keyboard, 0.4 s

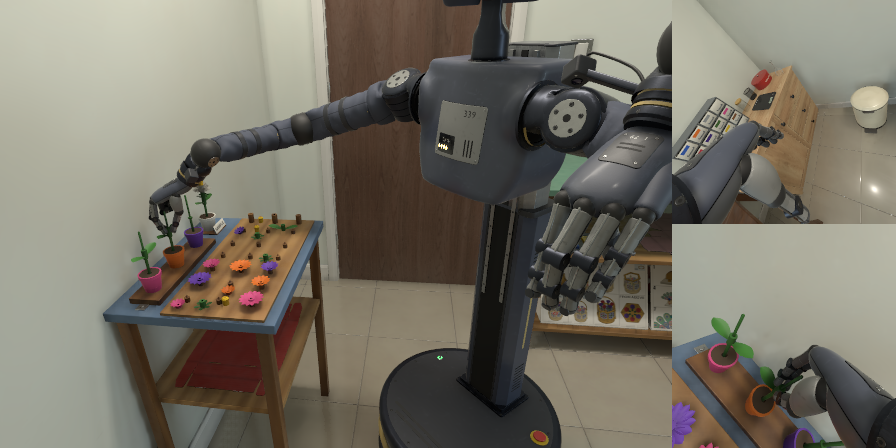R -455 460 998, -10 99 -3, -99 -10 -12, 4, tips 15 38 124, 24 56 125, 6 57 125, -10 43 56, -22 42 51. L 224 228 357, 0 100 0, 85 0 53, 96, tips 15 12 123, 21 -106 124, 4 -106 125, -13 -107 122, -28 -104 102. Base. Camera 588, -2 43 90, 100 5 0

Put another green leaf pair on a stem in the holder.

R> z5 thumb 0 -11 3 index 1 7 2 middle 0 6 1
